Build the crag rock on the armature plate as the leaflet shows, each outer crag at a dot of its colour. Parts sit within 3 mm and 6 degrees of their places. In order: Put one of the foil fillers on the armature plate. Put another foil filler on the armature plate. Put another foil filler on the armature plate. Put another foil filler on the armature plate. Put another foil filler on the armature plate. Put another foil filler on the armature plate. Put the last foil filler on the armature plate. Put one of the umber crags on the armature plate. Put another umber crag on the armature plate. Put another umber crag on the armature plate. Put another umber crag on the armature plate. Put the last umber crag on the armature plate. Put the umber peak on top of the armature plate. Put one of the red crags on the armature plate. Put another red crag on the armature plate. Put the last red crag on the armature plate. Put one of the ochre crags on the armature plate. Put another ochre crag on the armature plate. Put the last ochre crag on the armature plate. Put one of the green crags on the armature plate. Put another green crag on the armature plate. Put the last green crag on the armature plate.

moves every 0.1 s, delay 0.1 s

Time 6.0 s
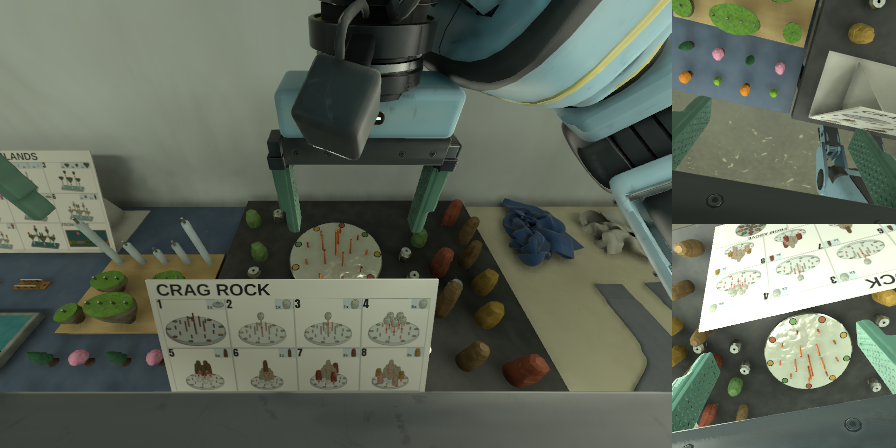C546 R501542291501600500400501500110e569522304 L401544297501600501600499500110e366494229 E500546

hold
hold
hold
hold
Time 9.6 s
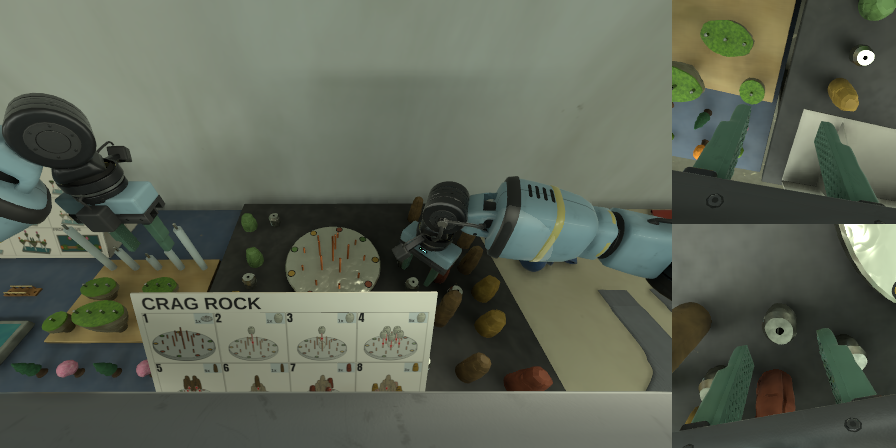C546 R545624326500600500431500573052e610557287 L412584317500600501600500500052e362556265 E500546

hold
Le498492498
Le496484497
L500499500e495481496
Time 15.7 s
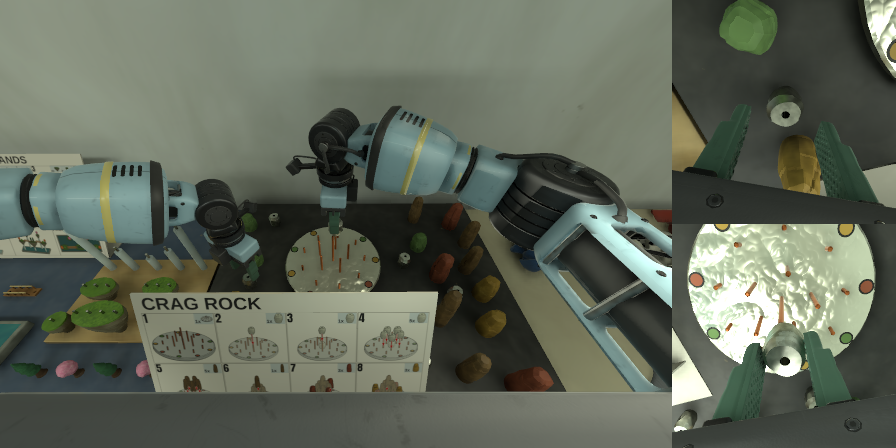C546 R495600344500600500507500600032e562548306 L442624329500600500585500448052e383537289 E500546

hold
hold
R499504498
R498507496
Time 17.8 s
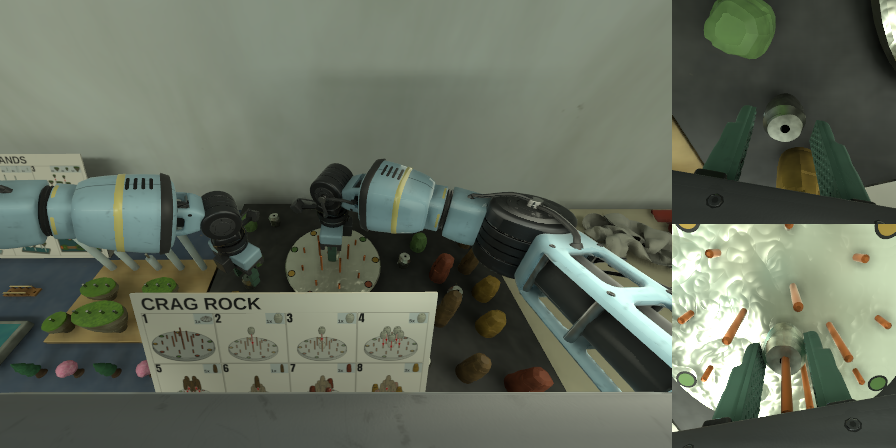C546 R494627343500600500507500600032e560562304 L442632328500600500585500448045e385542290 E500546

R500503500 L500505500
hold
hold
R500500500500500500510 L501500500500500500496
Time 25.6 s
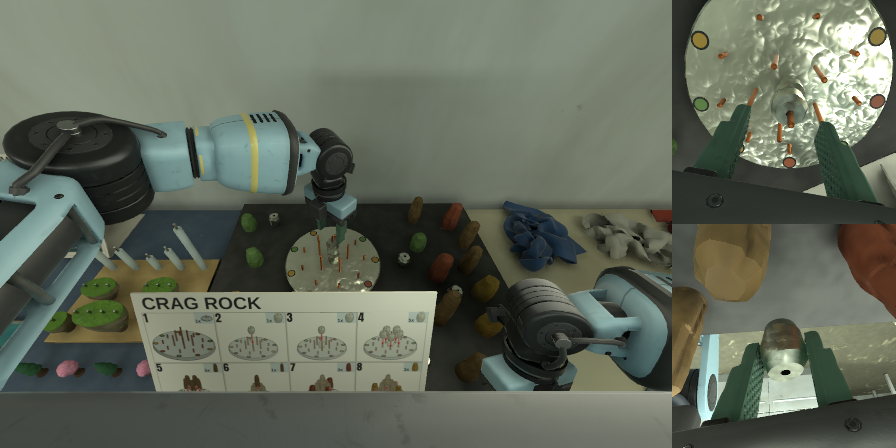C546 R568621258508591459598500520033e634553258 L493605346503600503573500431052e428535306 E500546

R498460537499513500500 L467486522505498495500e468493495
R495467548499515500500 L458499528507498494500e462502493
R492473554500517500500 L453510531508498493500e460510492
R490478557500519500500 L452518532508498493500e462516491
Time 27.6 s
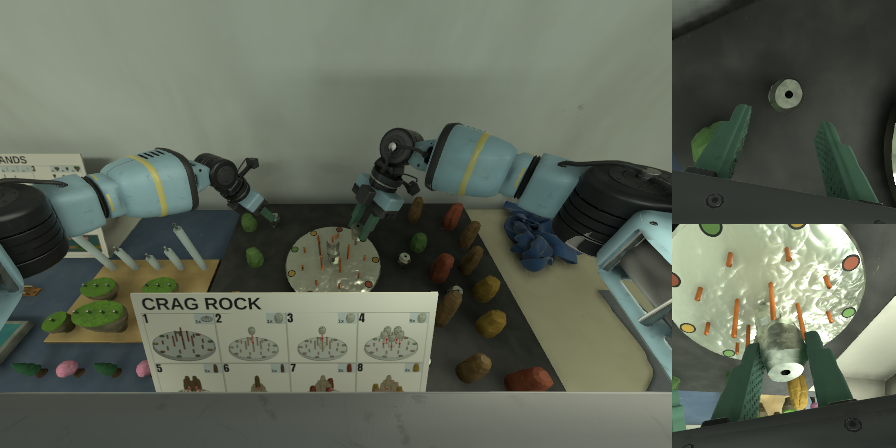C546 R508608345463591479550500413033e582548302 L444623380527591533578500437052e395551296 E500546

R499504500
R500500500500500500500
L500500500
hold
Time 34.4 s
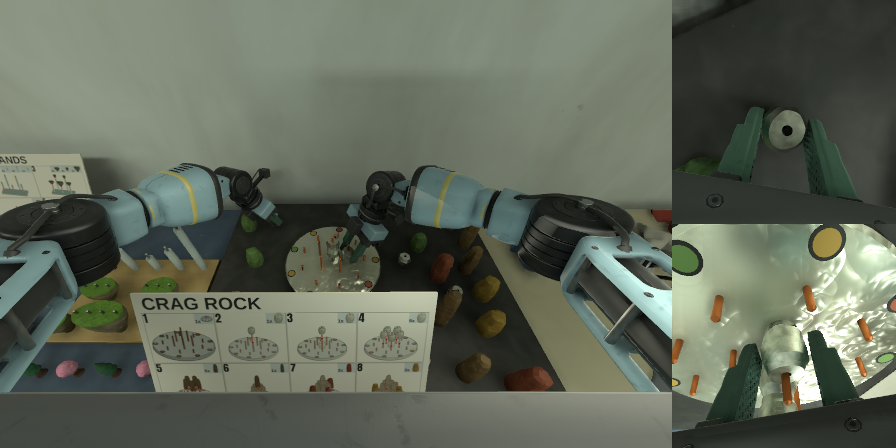C546 R504630345463591480548500413038e576560302 L449634385527591533578500437033e406559300 E500546

hold
hold
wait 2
R500484500 L501490499
R502467498500501500514 L504480496500503500500e493485500
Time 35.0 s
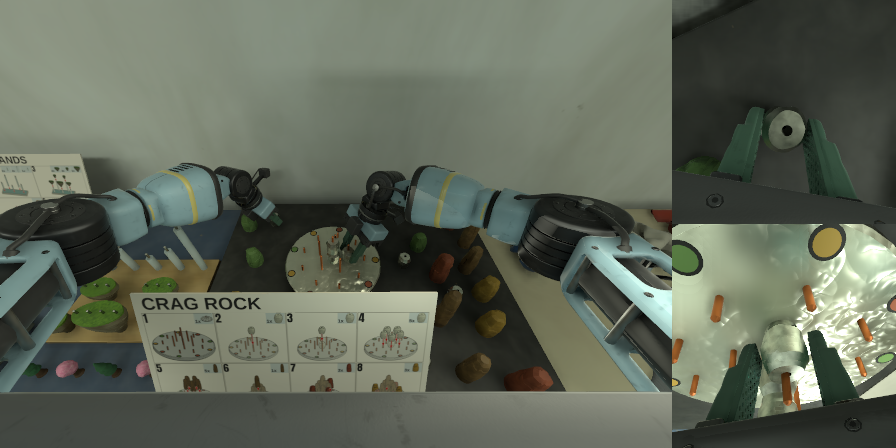C546 R504628344463591479549500413038e577559302 L449632385527591533578500437032e405558299 E500546

R507457491 L516473485500511500500
R513462479500501500500 L529476472499520500500
R521470467499502500500e542478488 L536477466499527500500
R528480458499503500500 L537477464500530499500
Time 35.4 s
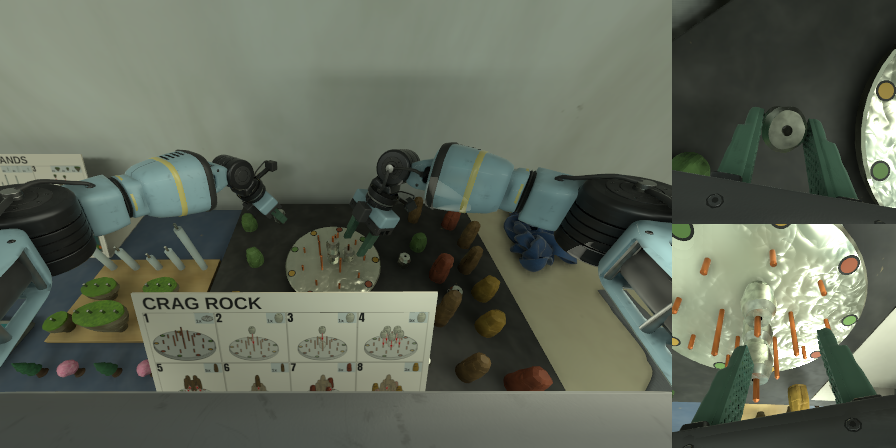C546 R508613339463591481547501412052e585552301 L457623377533591526563500422032e401553299 E500546

R533492451499503500500 L536479463500531499500
R535501448500503501500 L536479464499532500500e504492502
R536508447500504500500 L536481465499530500500e509491504
R536513448499504500500 L534484466499525500500
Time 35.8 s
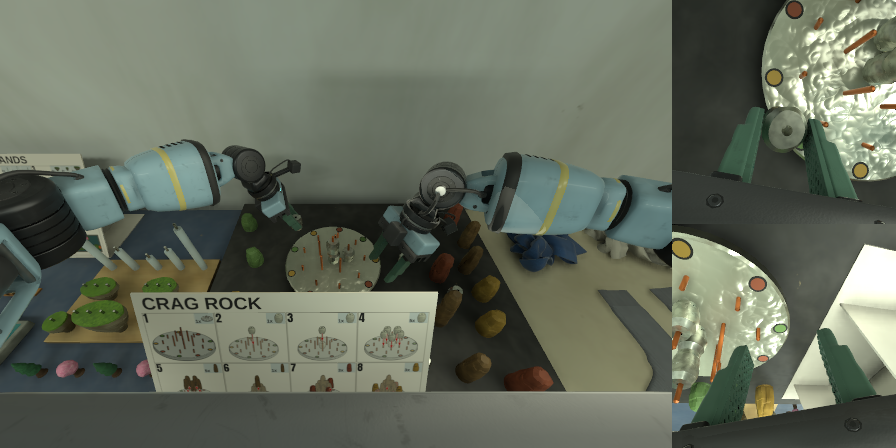C546 R522610318462591483542501409052e606546291 L473613361541591509521500402032e400549299 E500546

R534517448499503500500 L526490473499518500500
R532519449499502500500 L518495481500512500500
R530520453499502500500 L510498490500506499500
R526520459500502500500 L503499497
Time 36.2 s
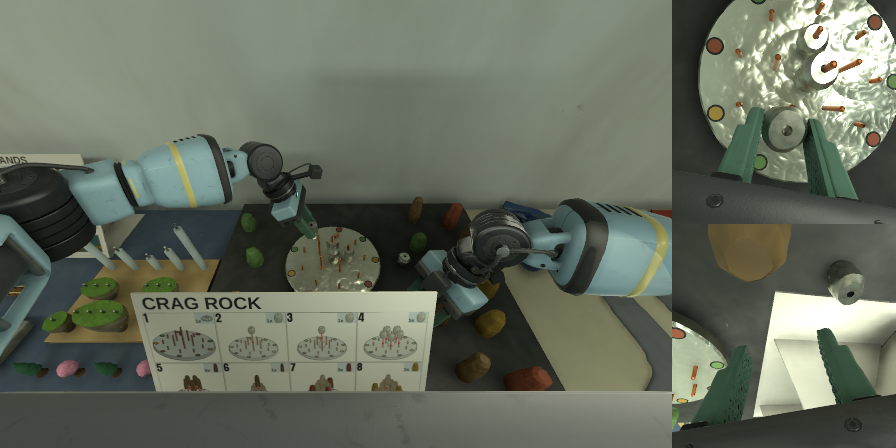C546 R538618293461591485537500407052e627549270 L483610350542591499496500400032e403548300 E500546

R519518469500502500500
R512514479
R506508489
hold
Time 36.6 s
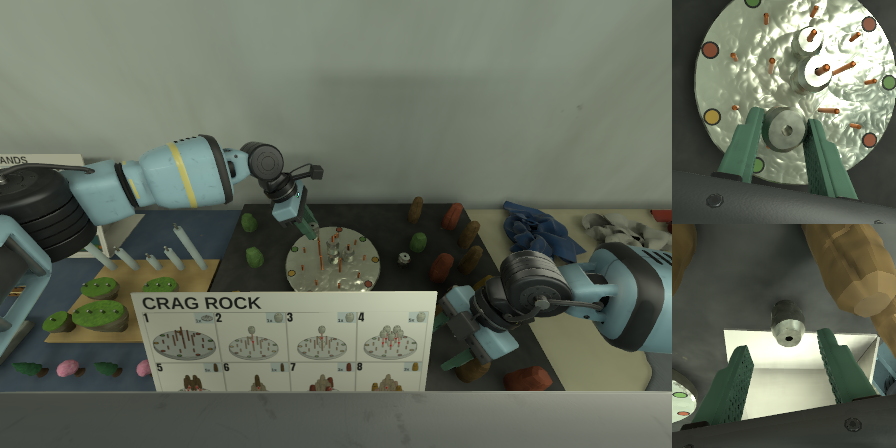C546 R544624283460591485535501407052e632551261 L483610350543590498496500400032e403548300 E500546

hold
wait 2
L505502498
L510504496
L510505497
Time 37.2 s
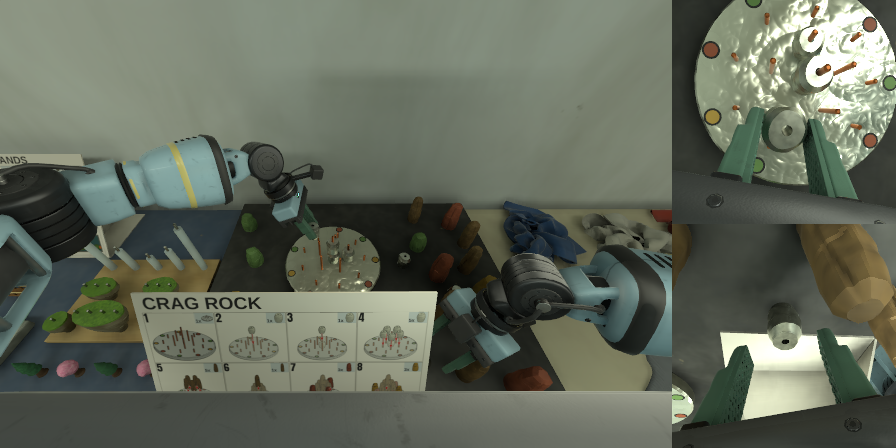C546 R544624283460591485536500407052e633551260 L484610350543590498496500400032e404548301 E500546

L506504498
L502504499
L500505500
L500507500
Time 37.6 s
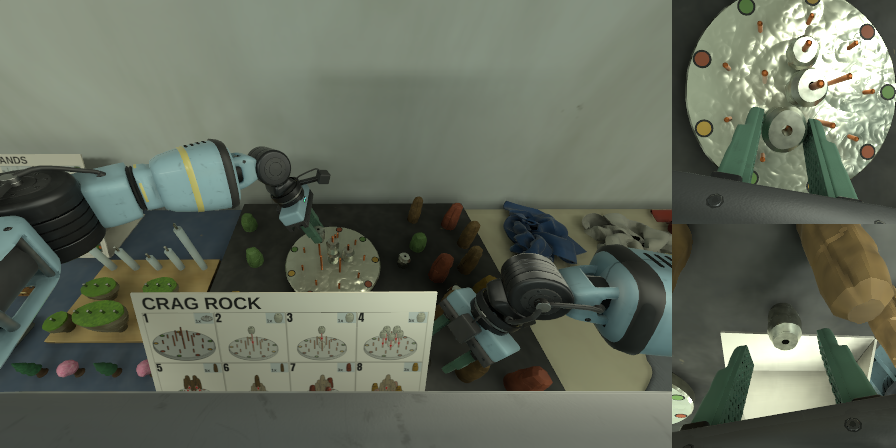C546 R544624283460591485536500407052e633551260 L486612349542591498496500400032e405549301 E500546

L500509500
L500506500
hold
hold
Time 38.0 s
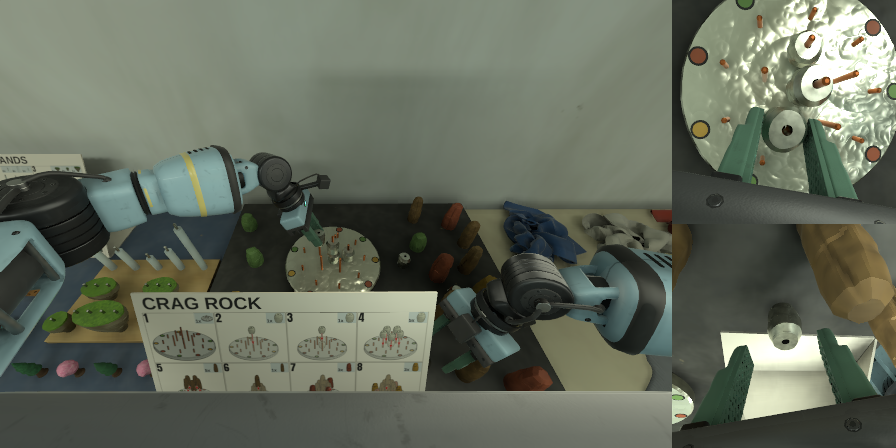C546 R544624283460591485536500407052e633551260 L486615349543590498496500400032e405551301 E500546

R495508500500500500496 L500511500e502502501
R490516499e492505514 L500522500
R488521498499500500496 L500526500
R490519498500500500500 L500523500
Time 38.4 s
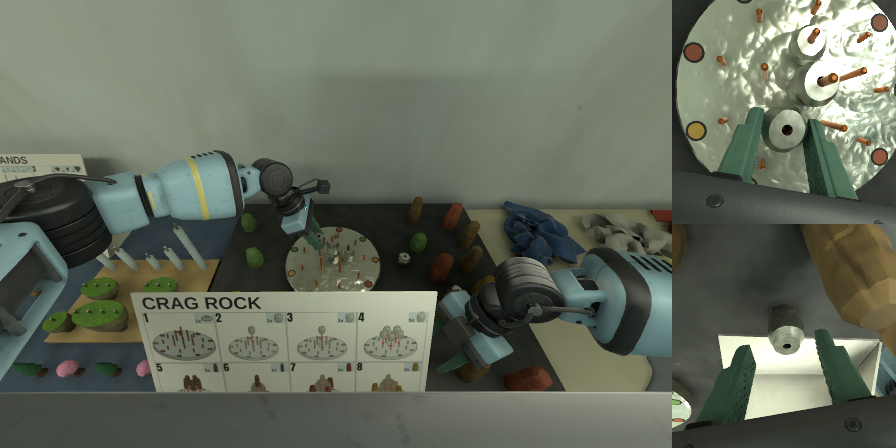C546 R542627283460591485536500407048e631553263 L486619349542591498496500400033e406552301 E500546

R493515497 L500518500
R496510498 L500511500
R498506498 L500505500
R498503499 L500502500
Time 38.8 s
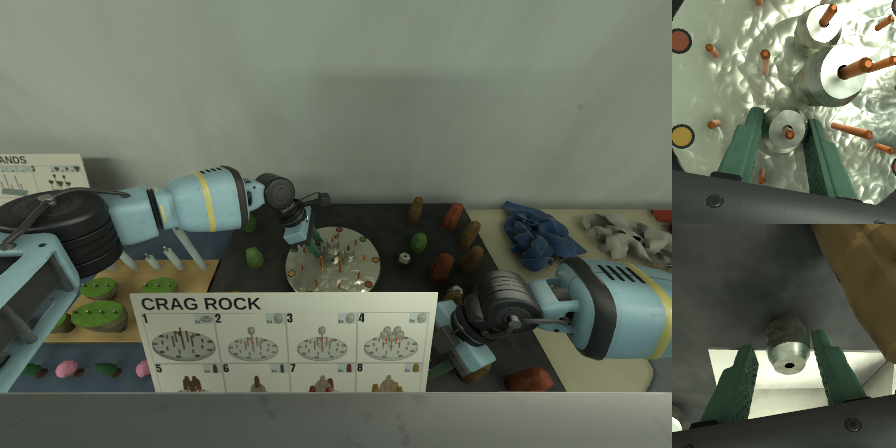C546 R539634282460591485536500407044e628556267 L486627349543590498496500400032e407557301 E500546

R499501500 L500501500
hold
R500500500500500500496 L500500500500500500510
L500500500500500500505
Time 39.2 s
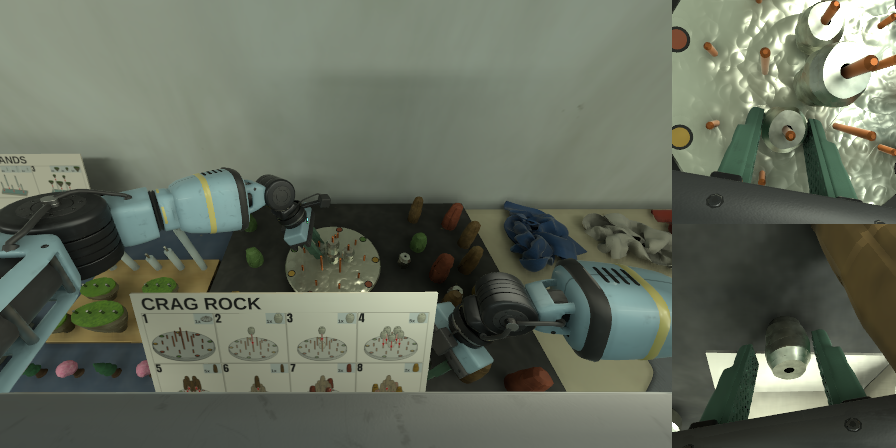C546 R538635281460591485536500407044e628556267 L487628349543590498496500400032e407557301 E500546

R500501500500500500496
hold
R500500500500500500496
hold
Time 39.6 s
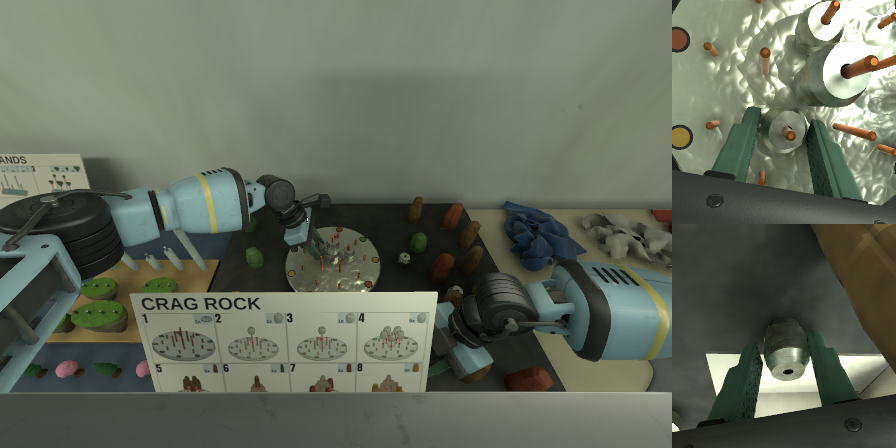C546 R538635281460591485536500407033e628557267 L486628349543590498496500400037e407557301 E500546

R500500500500500500496
hold
hold
hold
R500484500500495500500 L500485500
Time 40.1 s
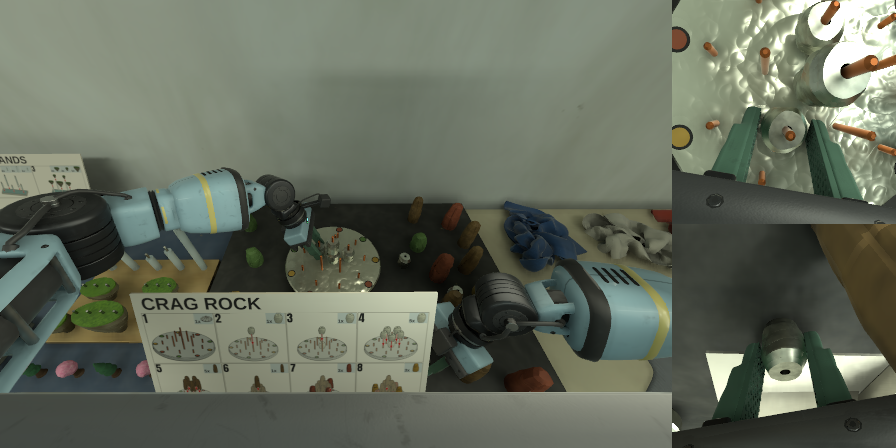C546 R538635281460591485536500407032e628557267 L486628349543590498496500400037e407557301 E500546

R500468501500489500500 L499469500500498501500
R499462507500480499500 L495460500500491504500e492469500
R499465512500473499500 L490465497500483507519
R498470519500469500500 L483472495499476509500
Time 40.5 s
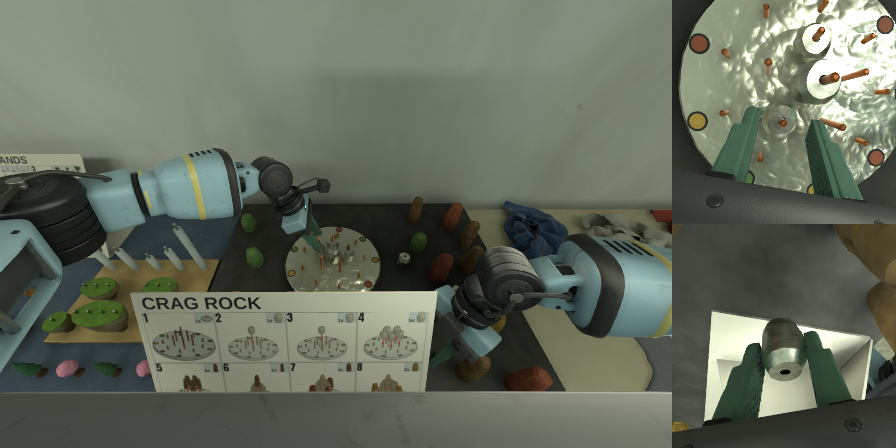C546 R538622284465591477555500417032e627552270 L485615349539592502505500400037e405550301 E500546

R497477522499468500500 L477483491497472510500
R496481523500468500500e474489530 L475489489496471511500e491475496
R496484523501469500500e473489528 L475493488496471511500e495477496
R496487524500469500500 L475496488495471510500e497483497
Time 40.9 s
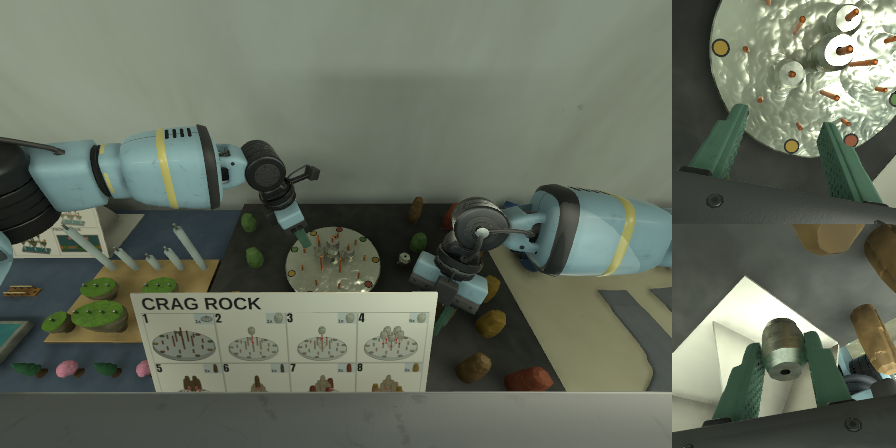C546 R537611294481591462590500457032e616545284 L474608343519598511550500413056e400535299 E500546

R495488524500468499500 L476498488493470509500e498487497
R494490524501468499500 L477500488492470508500e499491498
R493492524501468500500 L478499487492471507500e498493498
R493494522500468500500 L479501486490471506500e497496498
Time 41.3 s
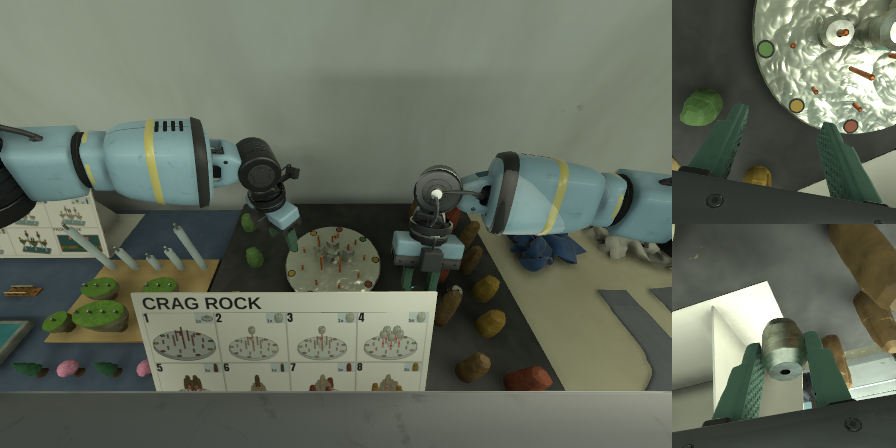C546 R535607304499591458600500497032e605543292 L465607339505600506579500439056e399532298 E500546

R491494522500469500500 L480501486490471505500
R489494523501469500500 L480501487490471504500
R488495522501468500500 L480502486489471503500
R486496521501468500500 L481503485488471501500
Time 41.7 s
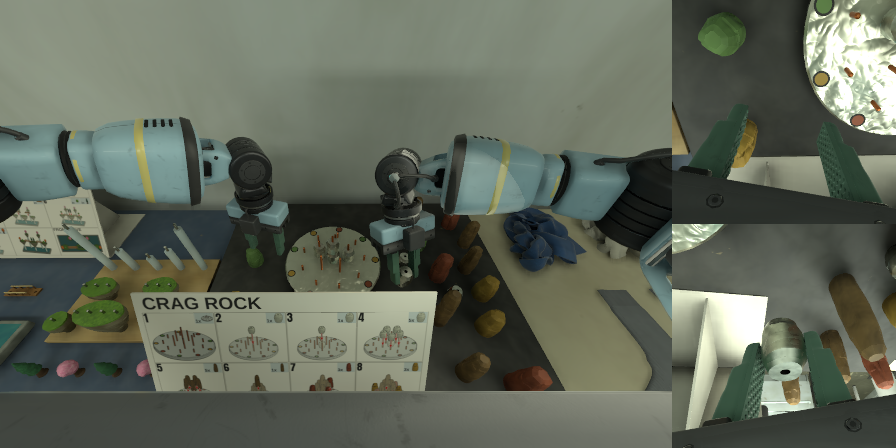C546 R530605315520591463587500549032e587542301 L455608332498599489599500484056e395531296 E500546

R484496520501468499500e465488510 L482503486489471500500e486502493
R483497519500468499500e464483508 L482503486489472499500
R481498518500469500500e467488506 L481503486489472498500
R479500516500469500500 L481505485489471497500
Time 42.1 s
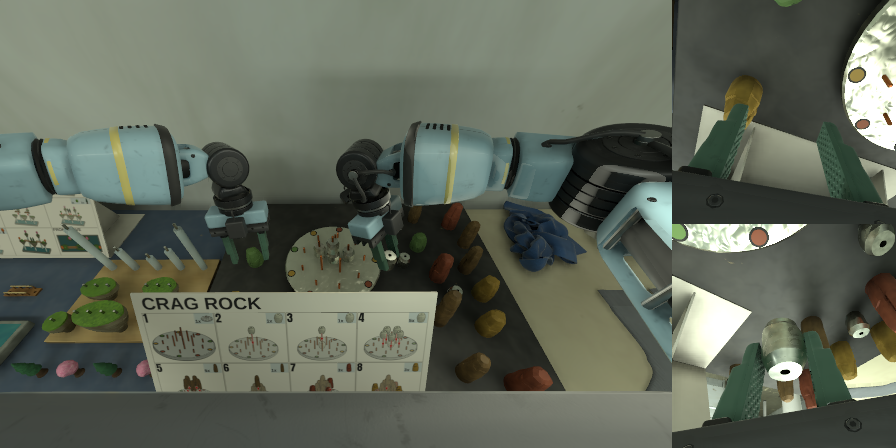C546 R524603322534590474560500580032e575537304 L448609327506596474598499522056e390532293 E500546

R478500515501468500500 L481505485490471496500
R476500514501468500500 L480505485491471495500
R474501512500468500500 L480507484491472494500
R472502510500468500500 L482509486493476494500e474508475
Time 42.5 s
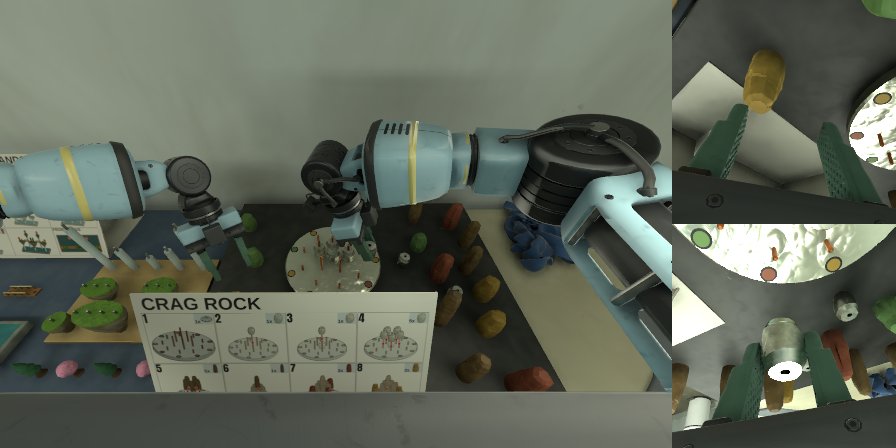C546 R514603329542591493516500599032e562536306 L439611320526591467579500562056e378536285 E500546

R471502509500469500500 L485508488495482495500e479505478
R469503508500469500500 L492505493497490497500
R467506507500468500500
R465507506501468500500
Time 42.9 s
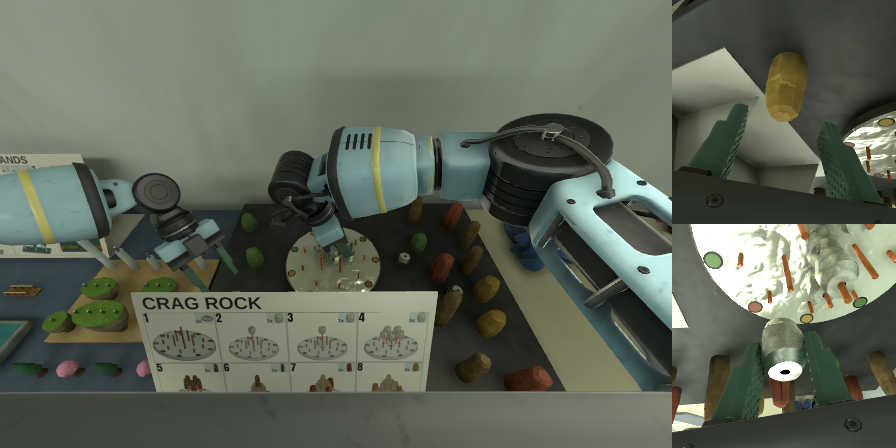C546 R501605333541590513469501595032e551536305 L434614316539586468563500578056e369539277 E500546

R465509504501470500500 L500499501
R470512502500475500500
R478513502500482500500
R489509501500490501500e496509500
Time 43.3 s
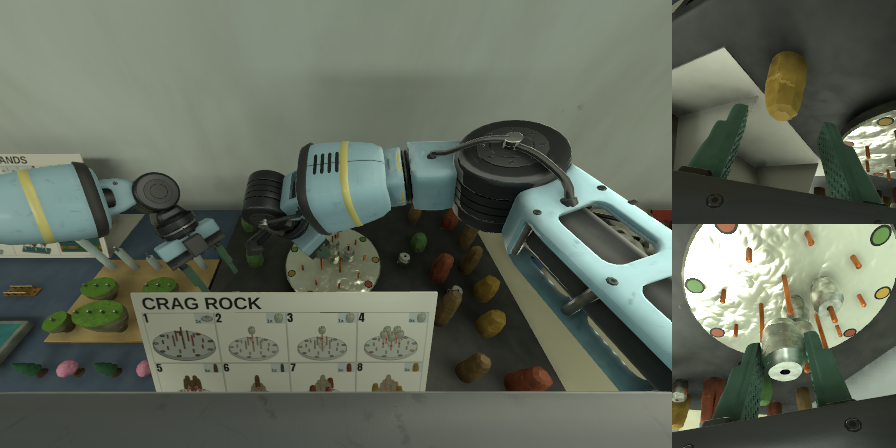C546 R486610334532590529432501573032e541538304 L434614317539587468563500578056e369539277 E500546

hold
hold
hold
R504502504
